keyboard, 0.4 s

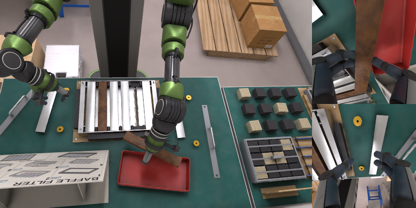R -286 782 391, 0 100 -1, -100 0 -10, 46, tips 0 -32 145, 12 31 146, -12 31 147. L 95 809 220, -1 100 1, -42 1 -91, 31, tips 0 24 129, 12 -24 131, -12 -24 131. Base. Camera 877, 12 88 45, 99 -14 0

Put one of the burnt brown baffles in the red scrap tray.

L> d14 f10 s47 q10 x14
